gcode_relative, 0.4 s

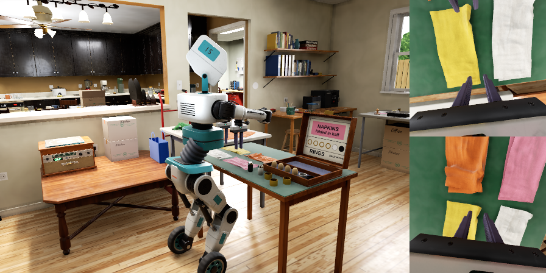R 404 55 55, 0 -1 -100, -100 7 0, 34. L 416 245 55, 0 0 -100, -100 6 0, 34. Base. Camera -947 -1434 578, 56 80 -21, 82 -58 -2

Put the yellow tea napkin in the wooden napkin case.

T1 G91 G1 X0.3 Y2.7 Z-14.5
T2 G91 G1 X0.3 Y3.1 Z-14.6
